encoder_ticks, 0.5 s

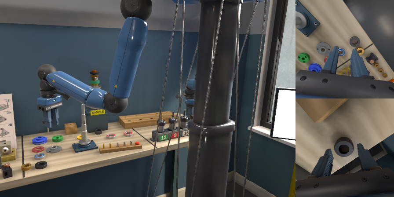R joints 29 25 55 0 -80 94, 514 -451 43, 0 1 -100, 84 -54 0, 58. L joints 45 7 107 0 -115 -9, 352 490 190, 0 -1 -100, -59 81 0, 30. Torso joints 826. Base. Camera -703 635 548, 83 -50 -24, -51 -86 2
2373,2335,2674,2052,1133,3119,58,2565,2131,3269,2050,741,1944,30,826,0,0,2048

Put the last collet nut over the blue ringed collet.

2372,2340,2649,2052,1153,3120,57,2565,2131,3269,2050,741,1944,30,826,0,0,2048
